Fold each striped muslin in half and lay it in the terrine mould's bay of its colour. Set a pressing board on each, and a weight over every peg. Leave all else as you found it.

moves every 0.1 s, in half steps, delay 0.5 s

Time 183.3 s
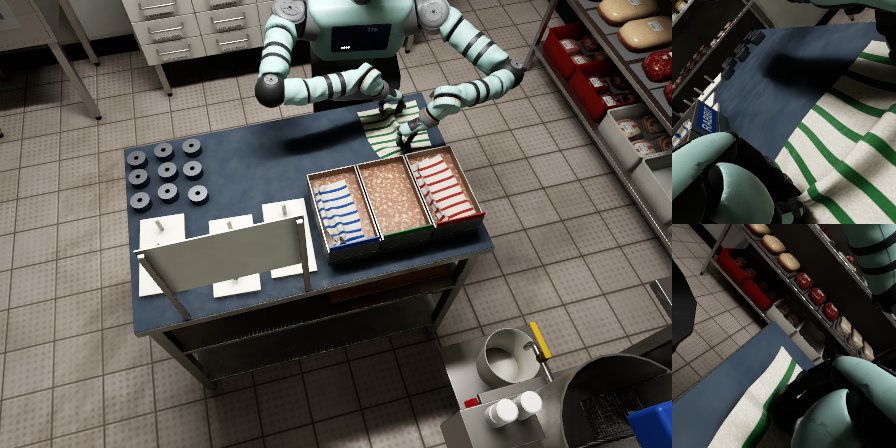C560 R544803533500600500597500526033t513511604i518561605m503554605e453751504 L553799495500600500597501525000t513464603i516454605m504458604e633770541

Rt501519497i500489498m500495498
R497502502t502522495i499489497m501493497
Rt502521495i499491498m501494498
Rt501513497i500494499m500494499
R499498503i500495500m500495500
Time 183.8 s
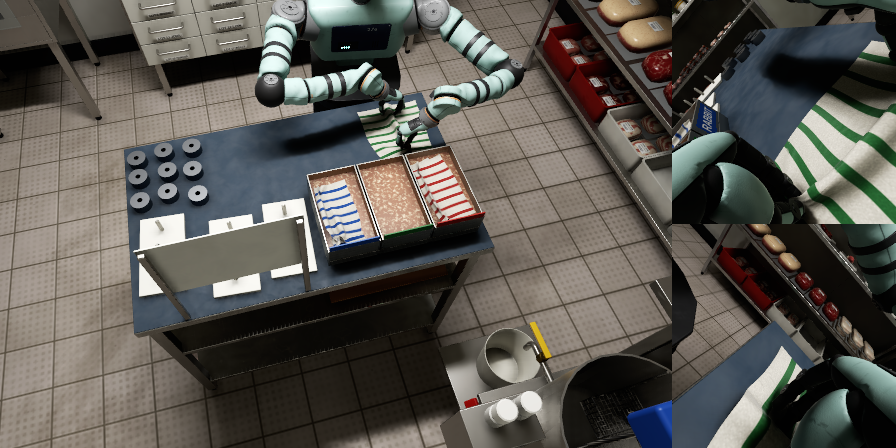C560 R544803533500600500597500526032t513512604i518561605m503552605e453751504 L553799495499600500597501525000t513464603i516454605m504458604e633770541

R497500502t500504499i500496499m500495499
Rt500505499i500495499m500494499
Rt500507498i500494498m500494499
hold
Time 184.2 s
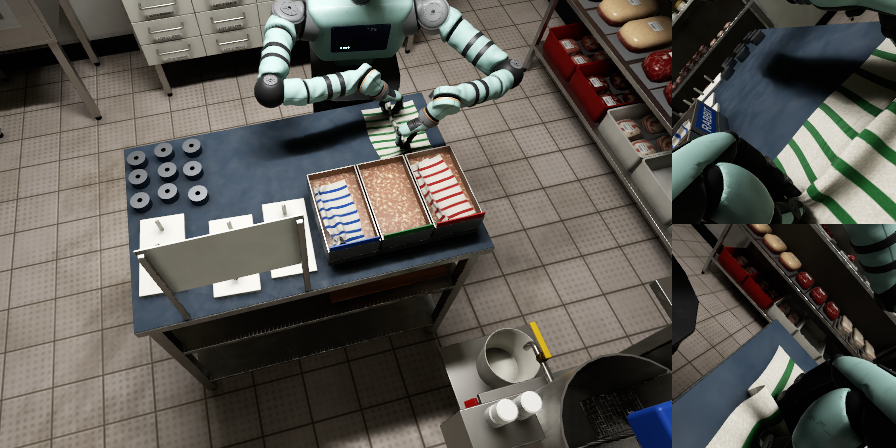C560 R544804533500600500597500526001t514533600i517549602m504546603e453751504 L553799495500600500597500525000t513464603i516454605m504458604e633770541

Rt500508497i500493498m501493498
hold
Rt500509497i499493498
R496500500m500493498 L498496501
R496498500i499493497
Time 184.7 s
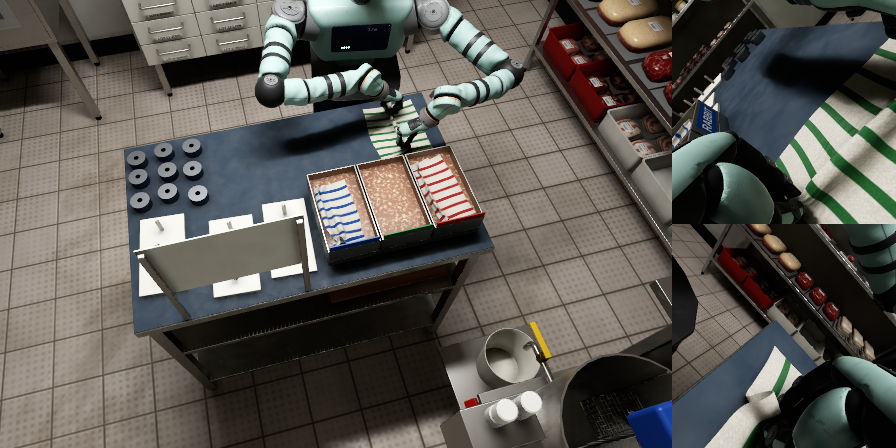C560 R544804533500600500597500526000t514535601i518546603m503542604e453751504 L553799495499600500597501525000t513464603i516454605m504458604e633770542

R496494500t500510496i500492497m499493497 L498494501
R497490499t500511496m499493497 L498494501
R498488501i500491497m500493497 L498494501
R498486501t500512496 L498494501
R498486501i499490496m502494497 L498492501
R500486500t501513495m502493497 L499492503
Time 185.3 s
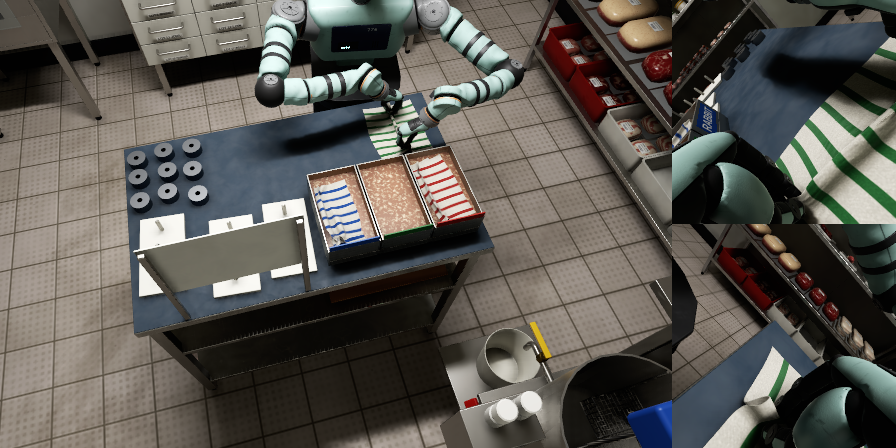C560 R544803533500600500597500526000t514534602i517545604m504540605e452751504 L553799495499600500597501525000t513464603i516454605m504458604e633770541

R500486500 L499492503499498498500
R499484503 L498490501
R498482504 L498486501
R497480502 L498484501
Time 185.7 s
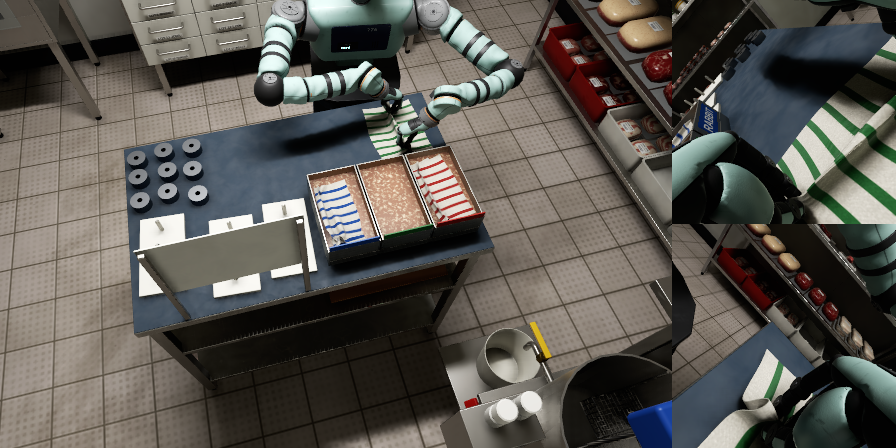C560 R544801532500600500597500526000t514534602i518545604m502538605e452749504 L553798494500600500597500525000t513464603i516454605m504458604e633770541

R498480501 L499484503
R498480501 L499482503
R497480502 L498480501
R498480504 L498482501
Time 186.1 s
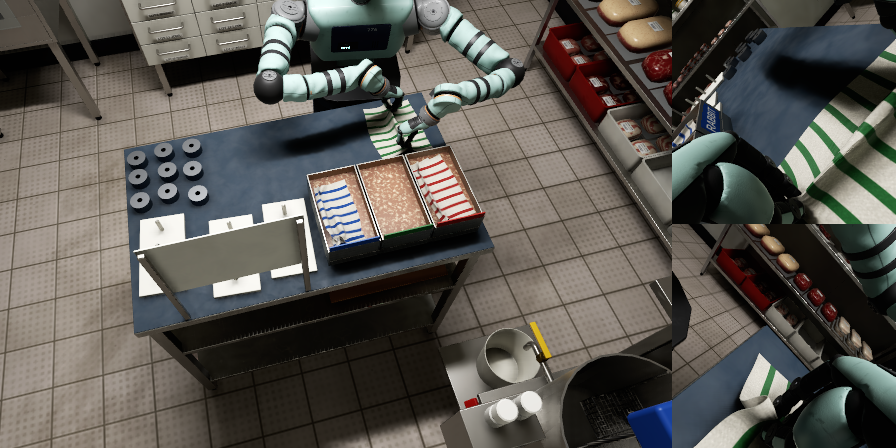C560 R544798532500600500597500526000t515534603i518545604m503538605e452746504 L553796494500600500597500526000t513464603i516454605m504458604e633768541

R499482503 L498484504
R498484501 L499484503
R497488502 L498488501
R497492502
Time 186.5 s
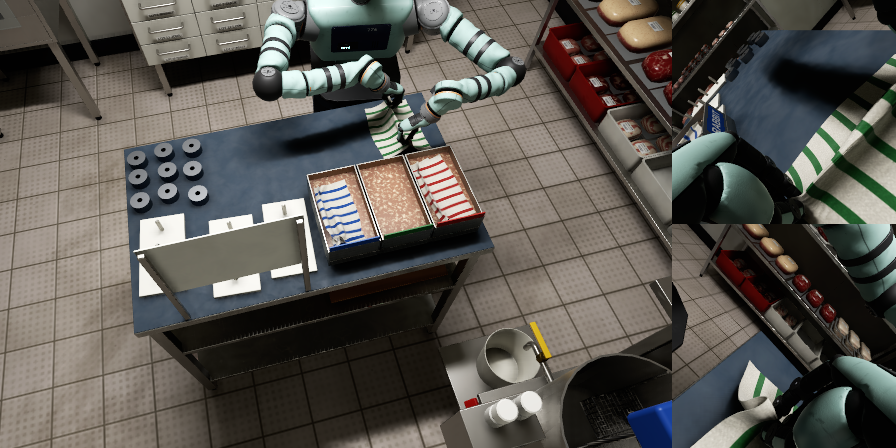C560 R544794532500600500597500526000t515534603i518545604m503538605e452744504 L553793494500600499597500526000t513464603i516454605m504458604e633766540

L498496501
hold
R499498503
hold
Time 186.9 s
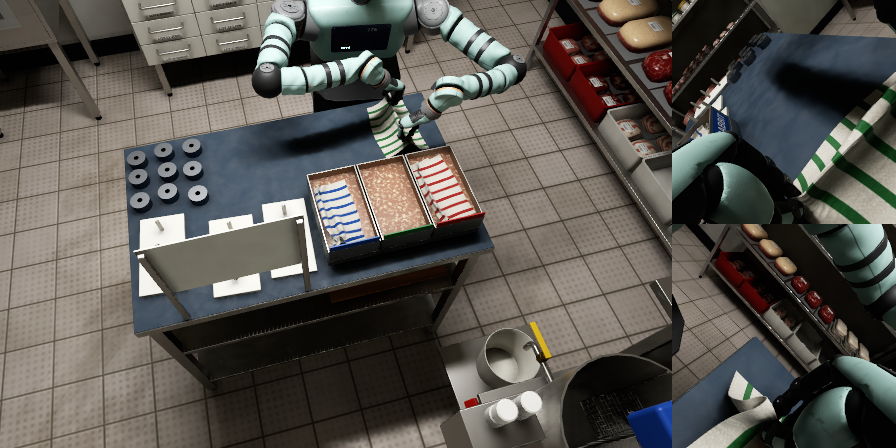C560 R544791532500600500597500526000t515534603i518545604m503538605e452741504 L553790494500600500597500526000t513464603i516454605m504458604e633764540

R499496503497500499500 L498494504
R499492503 L497492502
R498484501497500499500 L498486501497500499500
R498478501497500499500 L498478501495500499500
R498472501495500499500 L498472501495500499500
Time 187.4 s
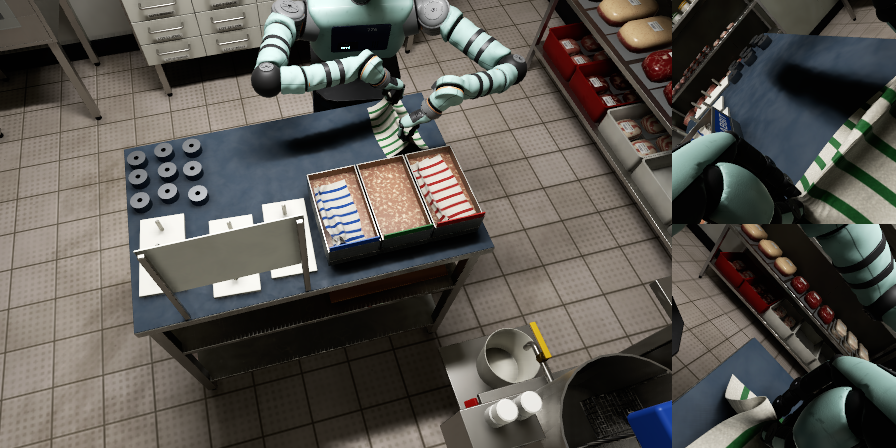C560 R544791532500600500597500526000t515534603i518545604m503538605e452741504 L553790494500600500597500526000t513464603i516454605m504458604e633764540

R498466501494500497500 L498468501495500499500
R498464501494500497500 L498466501492500498500
R497462499493502500500 L497464499492500498500
R499460498492500498500 L496462498492500498500
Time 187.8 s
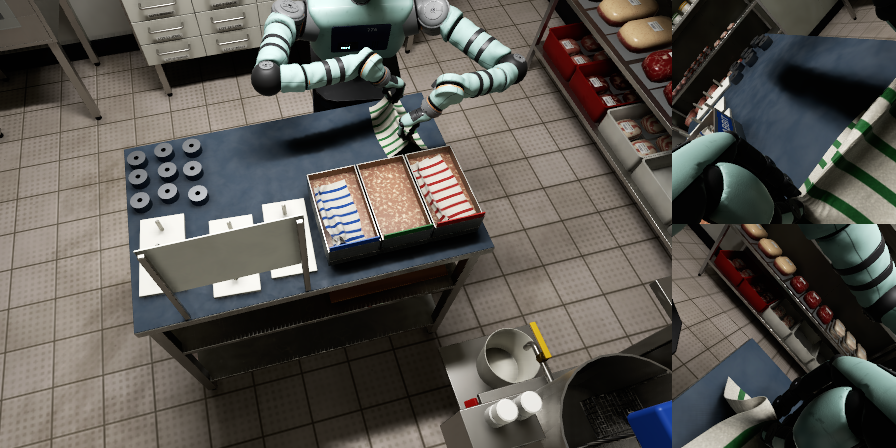C560 R544788532500600498597500526000t515534603i518545604m503538605e452739505 L553787494501600498597500526000t513464603i516454605m504458604e633763540

R500460496491500496500 L497460495489500497500
R498458492489500497500 L498458492486500496500
R496456489487500498500 L497456488486500496500
R496456486487500498500 L498456485486500496500
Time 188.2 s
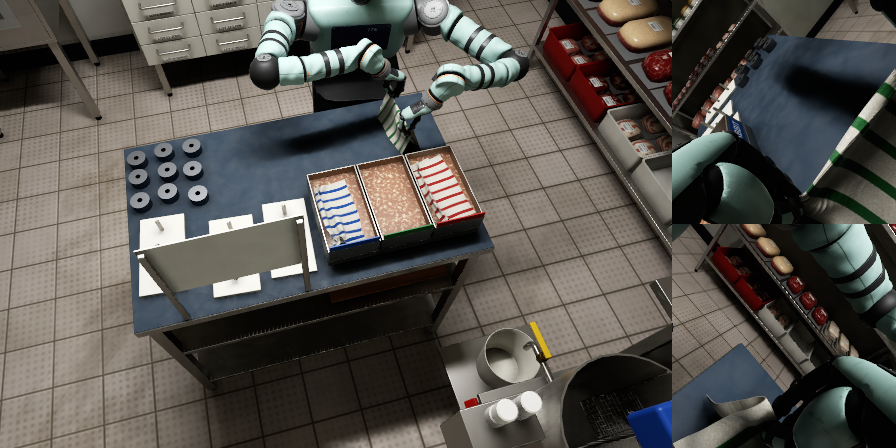C560 R544782531502600494597500525000t515534603i518545604m503538605e451735506 L553781494502600493597500526000t513465603i516454605m504458604e633760539

R497456483488500495500 L497456483486500496500
R497458479488500495500 L497458479486500496500
R497460471486500496500 L497460471484500496500
R497464463486500496500 L497464463484500496500
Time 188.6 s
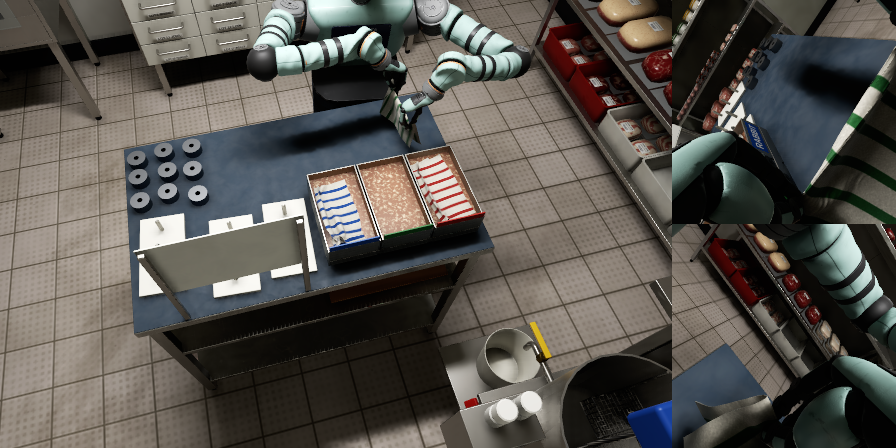C560 R544772529504599485597500525000t515534603i518545604m503538605e450727508 L553772491504598483597500526000t513465603i516454605m504458604e632754538

R496468454487500498500 L496468454484500496500
R495472447487500498500 L496472449484500496500
R497474446488500495500 L499474445484500496500
R498478444488502495500 L498478444486500496500
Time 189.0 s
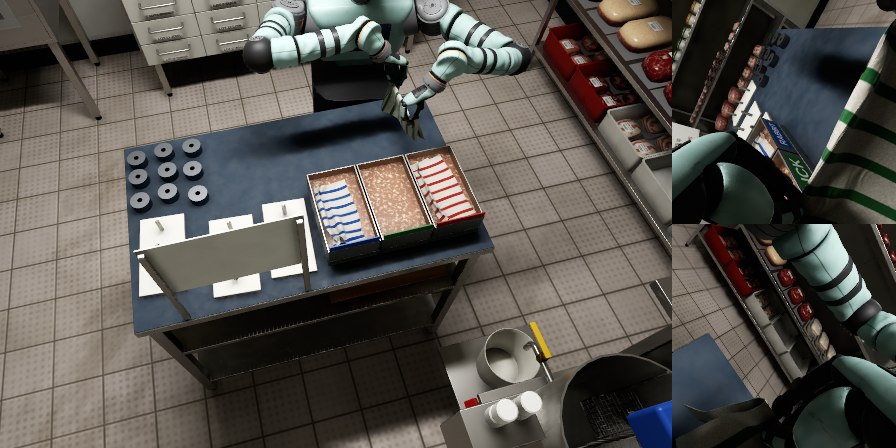C560 R544764524506597477597500525000t515534603i518545604m503538605e448724509 L553764486507596474597500525000t513465603i516454605m504458604e630750536

R497484442489502497500 L497484442487500498500
R497490439492500498500 L497490439487500498500
R498496437495500499500 L498496437489500497500
R497500435495500499500 L500500436491500496500
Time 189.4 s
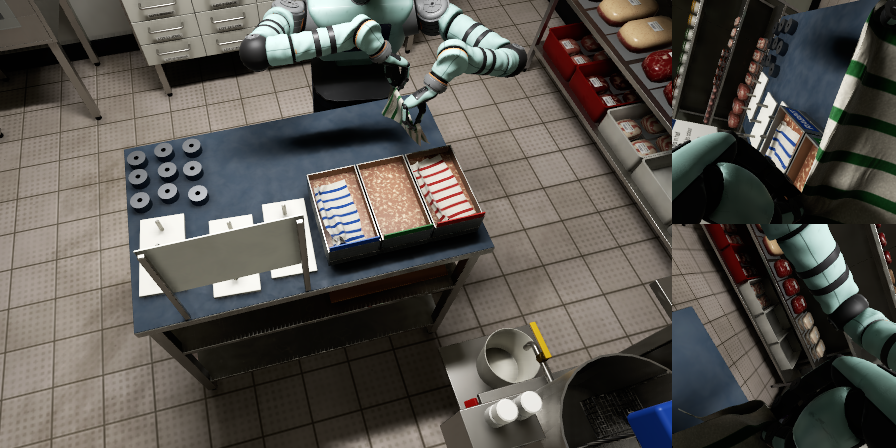C560 R543757511509594467597500526000t515534603i518545604m503538605e446723510 L553757473510592462597500525000t513465603i516454605m504458604e624748531

R498500437495500499500 L500500436492498498500
R500500436495500499500 L498498437490498499500
R500500436495502499500 L498498437489500497500
R498500437495502499500 L500500436489500497500
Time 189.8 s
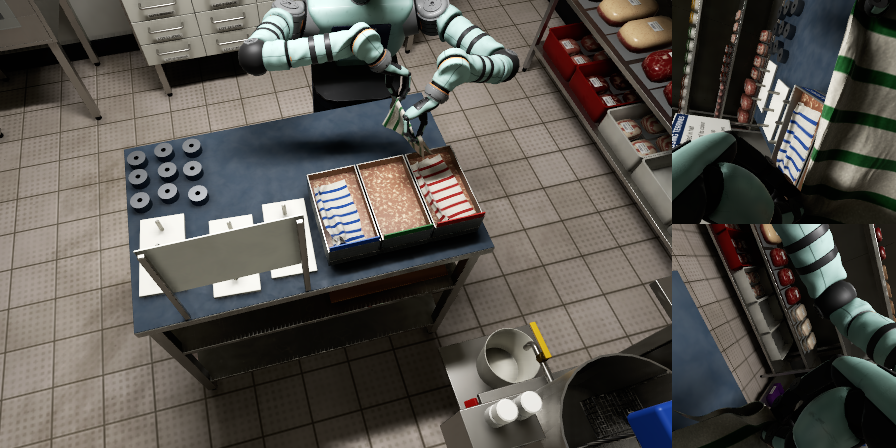C560 R543755497510592462597500525000t515534603i518545604m503538605e445727509 L552755459511588455597500525000t513465603i516454605m504458604e617749526

R498500437495500499500 L498500437490500499500
R500502440495500499500 L497500439492500498500
R500500447495500499500 L499498445492498498500
R498500460495500499500 L499496462493498500500
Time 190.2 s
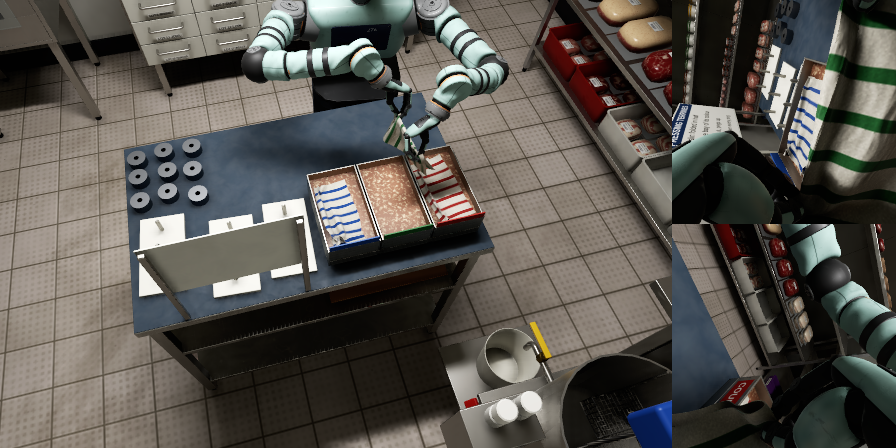C560 R543755483511591459597500526000t515534603i518545604m503538606e447730507 L552755446513586450597500525000t513465603i516454605m504458604e611749522

R498500476 L499496478495500499500
R500498488 L500498488
L501498497497500499500
hold
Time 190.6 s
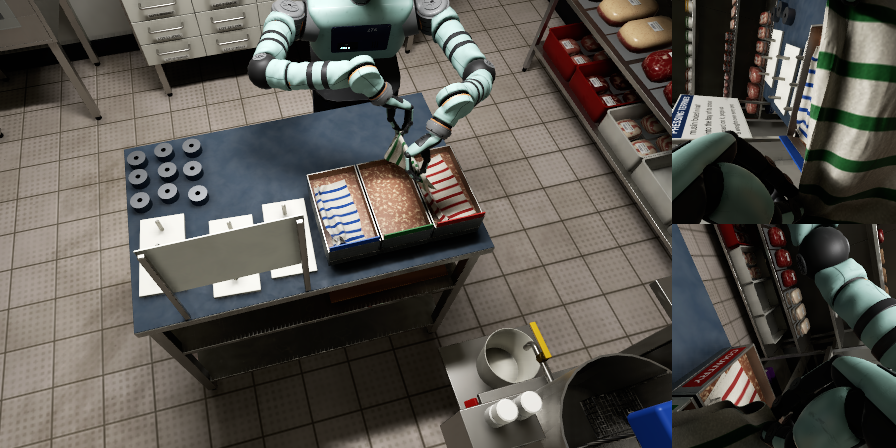C560 R543755469512589456597500526000t515534603i518545604m503538606e450734506 L552756431514583446597500525000t513465603i516454605m504458604e601749517

hold
hold
hold
hold
